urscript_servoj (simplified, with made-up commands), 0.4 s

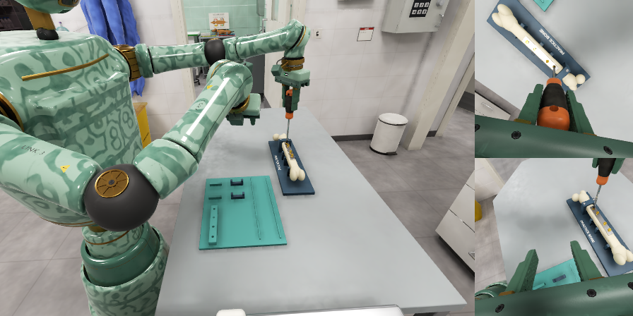R joints 82 12 -66 92 -116 79 -39, 477 119 1071, 1 71 -71, 100 -1 1, 50. L joints 98 33 -76 61 126 -127 -67, 615 289 1057, 3 2 -100, -67 74 -1, 33. Torso joints 322. Base. Camera 572 -495 1345, -15 82 -54, 99 16 -3
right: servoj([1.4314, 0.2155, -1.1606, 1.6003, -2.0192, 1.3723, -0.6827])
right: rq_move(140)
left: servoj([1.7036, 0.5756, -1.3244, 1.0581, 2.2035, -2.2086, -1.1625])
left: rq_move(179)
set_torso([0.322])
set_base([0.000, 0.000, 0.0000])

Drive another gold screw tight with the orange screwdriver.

right: servoj([1.4321, 0.2141, -1.1607, 1.5967, -2.0181, 1.3727, -0.6848])
left: servoj([1.6902, 0.5743, -1.3066, 1.0596, 2.1820, -2.2093, -1.2428])
left: rq_move(255)
set_base([0.000, 0.000, 0.0004])
